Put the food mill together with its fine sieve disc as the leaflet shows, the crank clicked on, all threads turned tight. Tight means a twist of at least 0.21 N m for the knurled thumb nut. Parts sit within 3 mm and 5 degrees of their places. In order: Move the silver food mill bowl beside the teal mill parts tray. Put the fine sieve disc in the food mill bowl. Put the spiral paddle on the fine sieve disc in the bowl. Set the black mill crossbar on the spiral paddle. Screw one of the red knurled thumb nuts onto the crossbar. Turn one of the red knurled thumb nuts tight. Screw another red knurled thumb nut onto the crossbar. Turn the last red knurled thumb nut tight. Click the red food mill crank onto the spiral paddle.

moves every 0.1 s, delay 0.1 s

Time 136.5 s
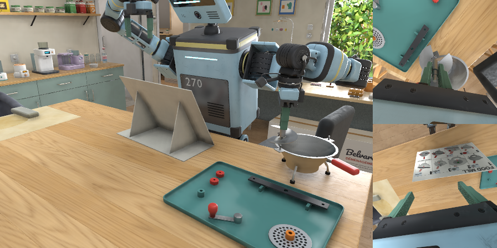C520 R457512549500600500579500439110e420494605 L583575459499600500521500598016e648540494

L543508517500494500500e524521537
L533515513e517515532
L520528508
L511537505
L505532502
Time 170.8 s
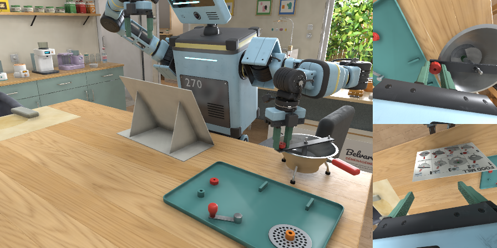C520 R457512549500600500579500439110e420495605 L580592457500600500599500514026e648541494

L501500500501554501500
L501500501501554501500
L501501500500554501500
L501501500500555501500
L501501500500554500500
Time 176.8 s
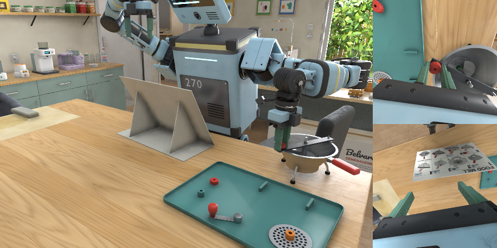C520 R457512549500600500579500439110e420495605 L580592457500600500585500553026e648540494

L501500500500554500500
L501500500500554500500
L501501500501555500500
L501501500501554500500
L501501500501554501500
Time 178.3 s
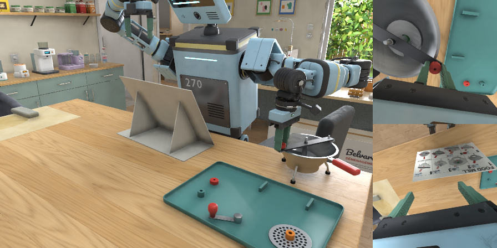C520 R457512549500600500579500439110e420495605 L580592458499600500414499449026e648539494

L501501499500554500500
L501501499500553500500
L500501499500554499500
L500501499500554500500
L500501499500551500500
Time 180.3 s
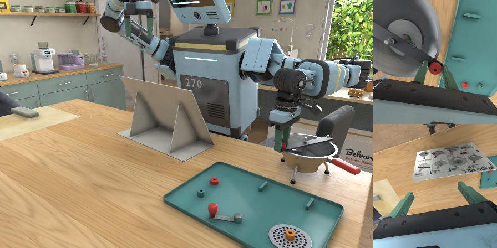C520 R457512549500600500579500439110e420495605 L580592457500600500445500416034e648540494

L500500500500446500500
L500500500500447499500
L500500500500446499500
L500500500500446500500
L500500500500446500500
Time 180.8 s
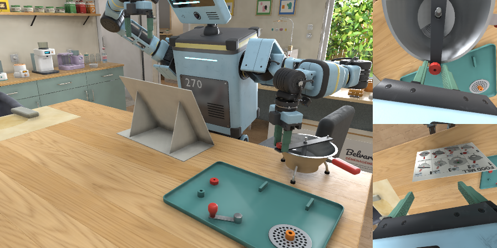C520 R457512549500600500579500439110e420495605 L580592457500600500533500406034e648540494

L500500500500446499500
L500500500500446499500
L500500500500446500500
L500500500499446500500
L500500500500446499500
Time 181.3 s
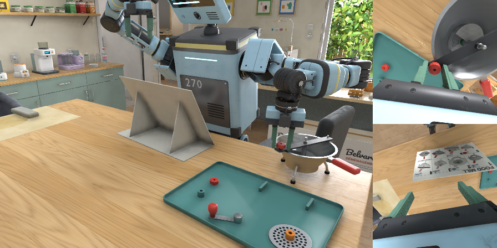C520 R457512549500600500579500439110e420495605 L580592457500600500598500479034e648539494

L500500500500446499500
L500501500500446500500
L500500500499446500500
L500500500500446499500
L500500500500446500500
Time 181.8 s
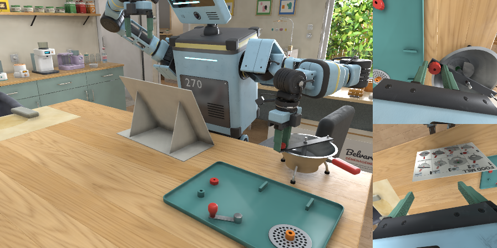C520 R457512549500600500579500439110e420495605 L580592457500600500569500572034e648539494

L500500500500447500500
L501500500500454499484
L500500500500490500500
L500500500500530500500
L500500500500549500500
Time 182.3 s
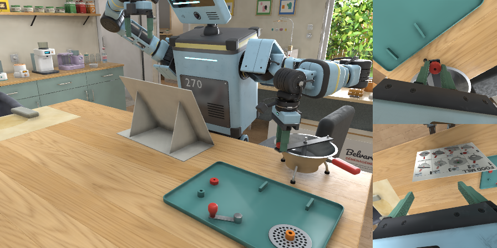C520 R457512549500600500579500439110e420495605 L580592457500600500502500600027e648539494

L500500500500552501500
L500500501500552501500
L500500501500552500500
L500500500501552500500
L500500500501552500500
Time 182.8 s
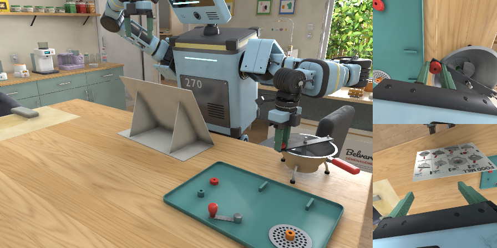C520 R457512549500600500579500439110e420495605 L580592457500600500583500556026e648539494

L501500500501552500500
L501500500501552500500
L501500500501552500500
L501501500500550500500
L502501500500537500500
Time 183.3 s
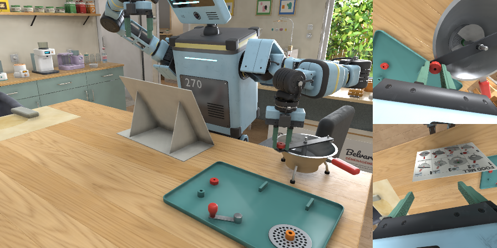C520 R457512549500600500579500439110e420495605 L580592457500600500593500462026e648539494

L502501500500525500500
L501500500501519500500
L501500500501517500500
L501500500500517500490
L501501500500519500500
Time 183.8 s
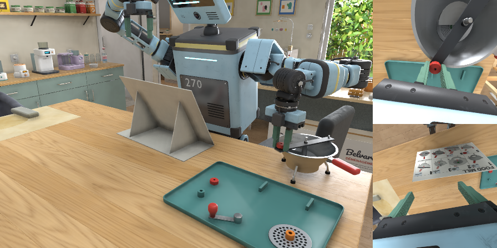C520 R457512549500600500579500439110e420495605 L580592457500600500560500420026e648539494

L501501500500532500500
L501500500501545500500
L501500500501551500500
L500500500500500500500
hold
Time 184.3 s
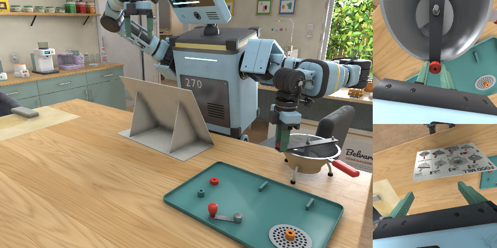C520 R457512549500600500579500439110e420495605 L580592458501600500502500400026e648539494

hold
L500500500
hold
hold
L500500500500504500500
L500500501500509500500
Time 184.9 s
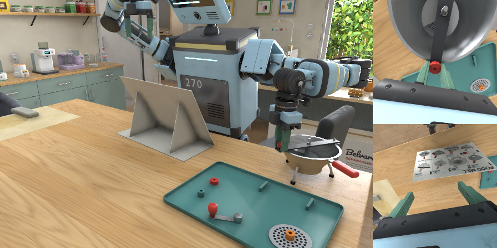C520 R457512549500600500579500439110e420495605 L580592458500600500521500402026e648539494

L500500502501513500500
L500500502501514500500
L500500503501514500500
L500500503500514500500
L500500502500514500500
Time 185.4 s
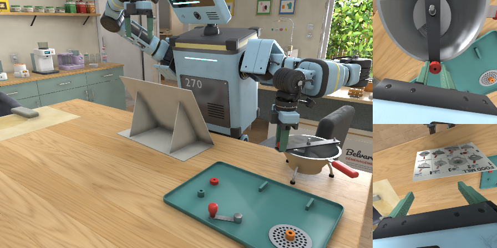C520 R457512549500600500579500439110e420495605 L580592458500600500499500400026e648538494

L501500501501513500500
L501500501501510500500
L501500501500505500500
hold
hold
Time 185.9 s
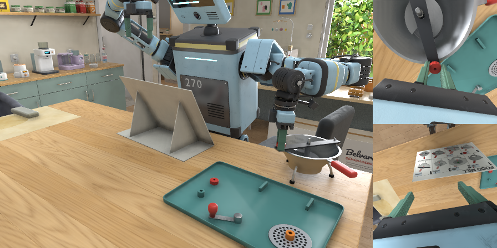C520 R457512549500600500579500439110e420495605 L580592459500600500479500402026e648537494

L500500500501500500516
hold
hold
hold
L500500500
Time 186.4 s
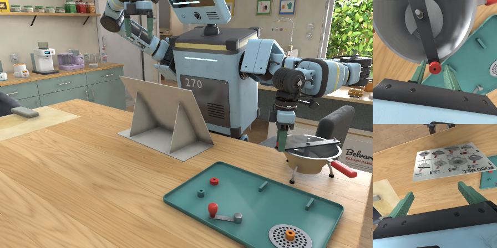C520 R457512549500600500579500439110e420495605 L580592459500600500479501402042e648537494

hold
hold
L500500500500500500493
hold
L499500500
hold
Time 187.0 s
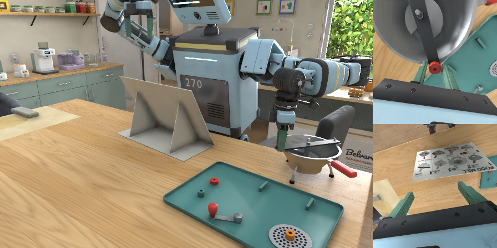C520 R457512549500600500579500439110e420495605 L580592459500600500479501402035e648537494

L500500500500495500500
L500500500499477500500
L500500500499460500500
L500500500500453499500
L500500500500451499500
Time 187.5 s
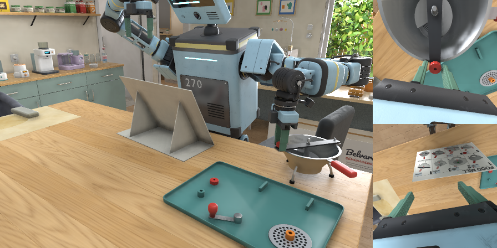C520 R457512549500600500579500439110e420495605 L580592459500600500511500401035e648537494

L500500500500450500500
L500500500500451500500
L500500500500451500500
L500501500500460500484
L500500500500495500500
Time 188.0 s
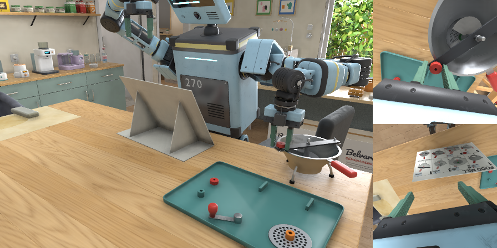C520 R457512549500600500579500439110e420495605 L580592459500600500586500449035e648537494

L500500500500528500500
L500500500500536500500
L500500500500531500500
L500500500500528500500
L500500500500527500490
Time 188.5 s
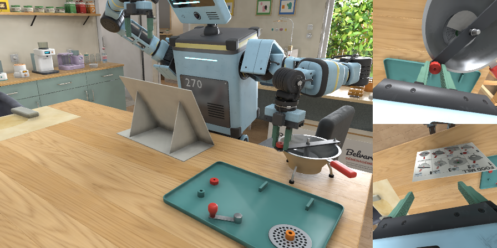C520 R457512549500600500579500439110e420495605 L580592459500600500567500426026e648537494

L500500500500527500500
L500500500500527500500
L500500500500528500500
L500500500500528500500
L500500500500528500500
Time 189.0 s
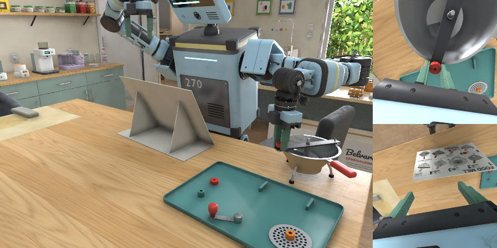C520 R457512549500600500579500439110e420495605 L580592459501600500523500403026e648537494

L500500500500528500500
L499500499500528500500
L499500499501528500500
L499500499501527500500
L499500499500527501500
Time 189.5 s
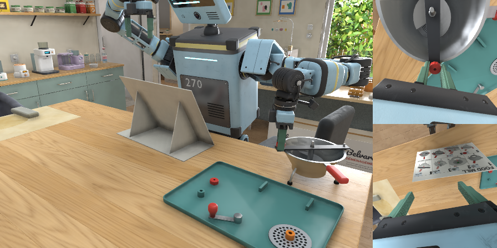C520 R457512549500600500579500439110e420495605 L580592459501600500471500404026e648538494

L499501500500528501500
L499501500500528500500
L499500500501528500500
L498500500501528501500
L498501500501528501500
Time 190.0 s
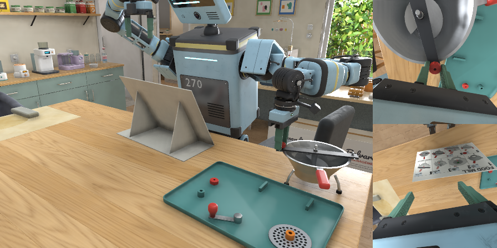C520 R457512549500600500579500439110e420495605 L580592459501600500424501435026e648537494

L499501500500527500500
L499501500500527501500
L498501500501527501500
L497501501501528501500
L498501501501528501500
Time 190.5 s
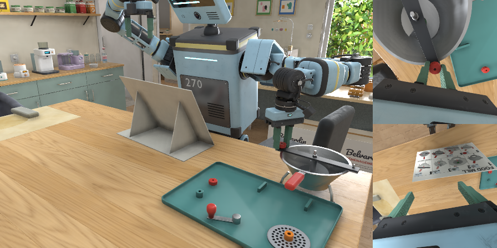C520 R457512549499600500579500439110e420495605 L581592459501600500403501476026e648537494

L500501500500527500500
L500501500500527500500
L499501500501528500500
L499501500501528500500
L498501500500528500500
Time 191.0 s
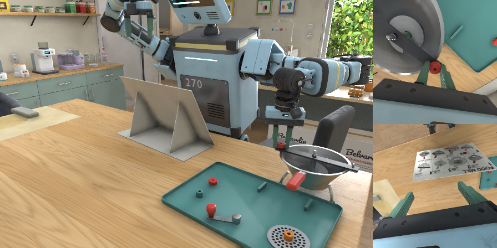C520 R457512549499600500579500439110e420495605 L580592459500600500404500526026e648537494

L498501501500529501500
L498501500501529501500
L498501500501526501500
L497501500501516501500
L497501501
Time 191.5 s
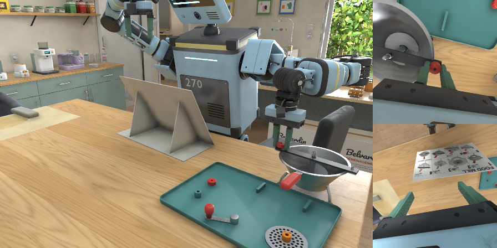C520 R457512549499600500579500439110e420495605 L581592459501600500428501569026e648537494

hold
L498501501500501500500
hold
hold
L500500500500500500500
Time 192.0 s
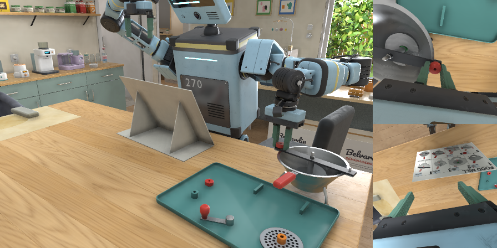C520 R457512549500600500579500439110e420495605 L580592459501600500431501573026e648537494

hold
hold
L499500500
L500500500500500500500
hold
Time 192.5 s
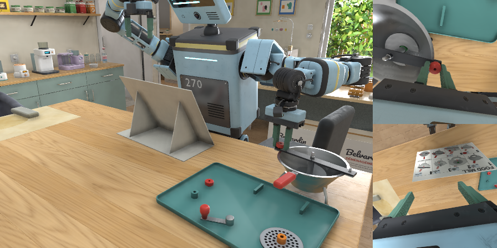C520 R457512549500600500579500439110e420495605 L580592459501600500431501573026e648537494

hold
hold
L499500500500500500516
hold
L500500500
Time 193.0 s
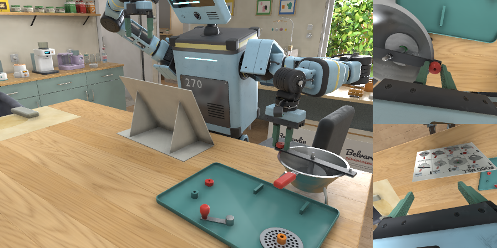C520 R457512549500600500579500439110e420495605 L580592459500600500431500573036e648536495

hold
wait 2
L499498500
L498494500
L495485500500498500500
L490478498500493500500
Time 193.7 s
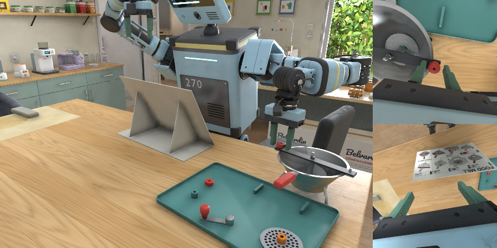C520 R457512549500600500579500439110e420495605 L580591459500600500431500573042e648537494

L481484496500482499500e476548478
L473494494500471499500e469542475
L469501493500462499500e469522477
L471505494500456499500e475508482
L473508495500453500500e478505485
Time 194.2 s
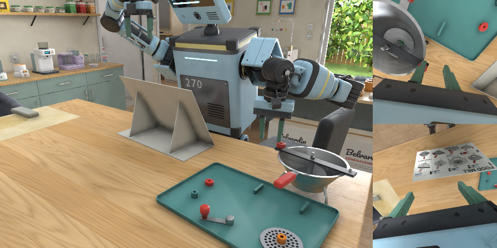C520 R457512549499600500579500439110e420495605 L569585457500600500408500539042e637554484

L475510495499453500500e480506487
L476510494499452500500e480503488
L476510495500452500500e480504490
L475511495500452500500e480507491
L476512495499453499500e480503491
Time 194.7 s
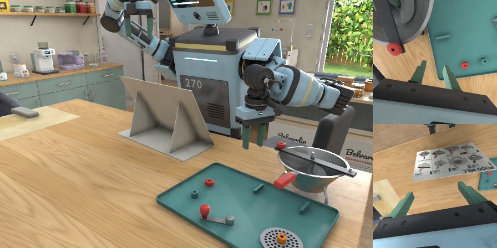C520 R457512549499600500579500439110e420494605 L554590453500600501417500445042e622558476

L476513495499453499500e479505491
L476511495499452500500e478508493
L476512496500453500500e478509494
L476511495500453500500e479503493
L475513495499452500500e478504493
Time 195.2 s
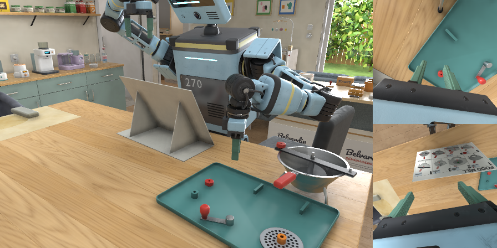C520 R457512549499600500579500439110e420494605 L542596451501600500482501402042e613560473

L473514494499453500500e475508495
L469517493499460500500
L468521494500469500500
L475522496500482500500
L484518497
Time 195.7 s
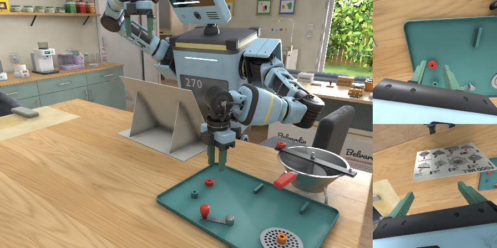C520 R457512549500600500579500439110e420495605 L525606447501600501560500420042e596566470

L493512498
L499506499
L500502500
hold
hold
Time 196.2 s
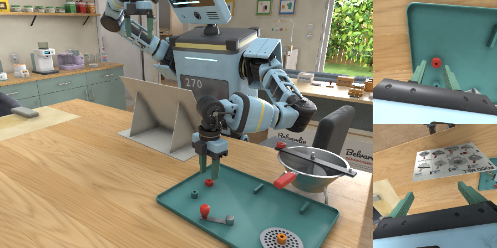C520 R457512549499600500579500439110e420495605 L522611447500600500561500421042e594568470

hold
L501502499
L501505499
L501511498
L501516497
L501515498
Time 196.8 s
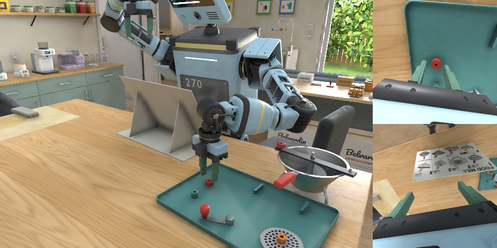C520 R457512549500600500579500439110e420495605 L522613446500600500561500421042e594569471

L500511500
L500506500
hold
hold
L500500500500500500475
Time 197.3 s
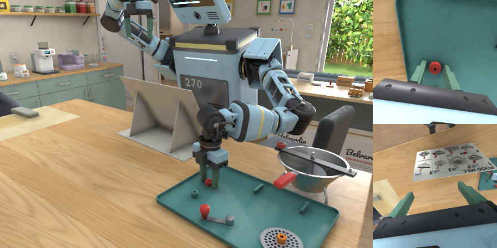C520 R457512549500600500579500439110e420495605 L522618446500600500561500421042e594571472

hold
hold
hold
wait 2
L500497500
L501493500
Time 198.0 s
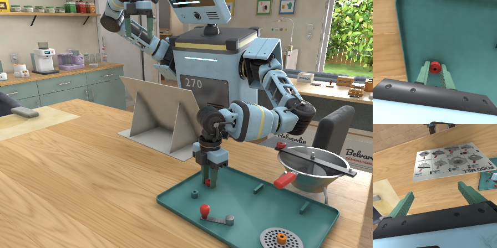C520 R457512549500600500579500439110e420495605 L522618446500600500561500421026e594571472

L506482498500499500500
L513472496500496500500
L525468493500488500500
L536470491500479500500
L539474490500469500500e532485502
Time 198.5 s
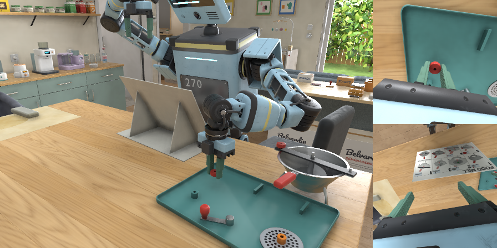C520 R457512549500600500579500439110e420495605 L528607444500600500568500427026e599566471

L538478489500461500500e529486504
L536480489500456500500e527489506
L535481490501455500500
L534484491501455500500
L535483490500453499500
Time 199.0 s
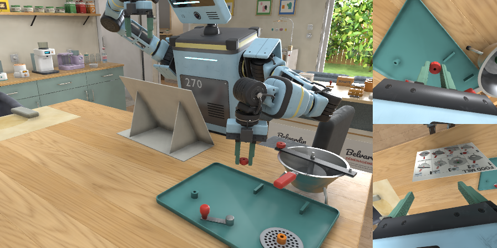C520 R457512549500600500579500439110e420495605 L549595438499600500599501490026e615560473

L535484491500454499500
L536486490500454500500
L537489490500454500500
L538491490500454500500
L538493489500454499500
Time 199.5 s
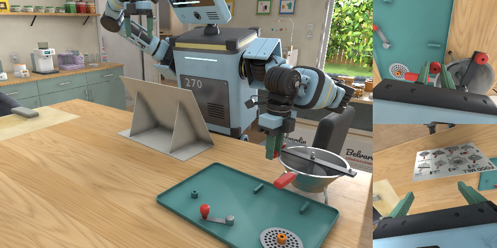C520 R457512549500600500579500439110e420495605 L568587433499600500571501570026e627555478

L538495489500453499500
L538497490500454500500
L539497489500455500500
L542497488500457499500
L544498488500462499500
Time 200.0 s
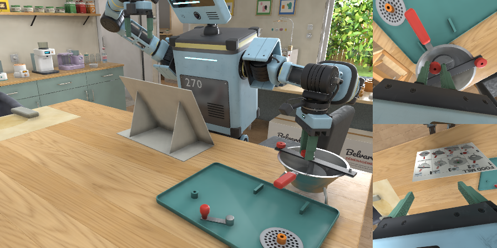C520 R457512549500600500579500439110e420495605 L590584427499600500491500600026e638549484

L546499487499471500500
L544500488499481500500
L535504491500490500500
L522507494
L511507497
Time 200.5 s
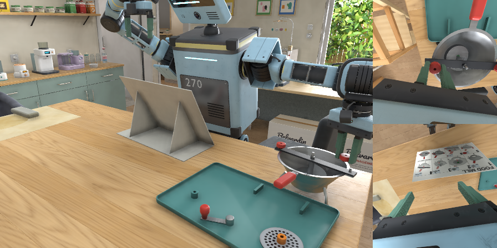C520 R457512549500600500579500439110e420495605 L612585421499600500447500584026e644544490

L503505499
hold
hold
hold
L500501500
L500502500500500499500
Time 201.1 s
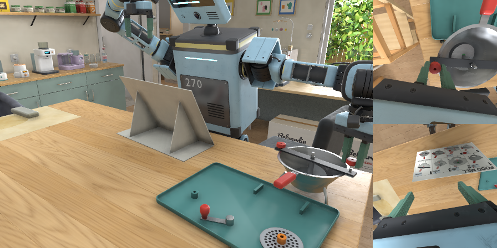C520 R457512549500600500579500439110e420495605 L615587420499600500447500585026e645544491

L500504500
L500505500
L500506500
L500506500
L500506500
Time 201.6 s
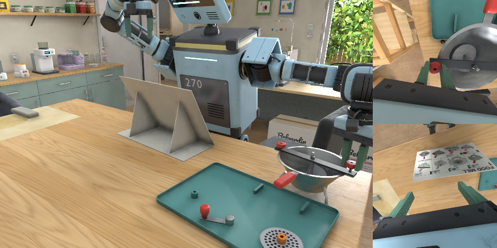C520 R457512549500600500579500439110e420495605 L615589420500600500447500585026e645544491

L500505500
L500505500
L500505500
L500500500
hold
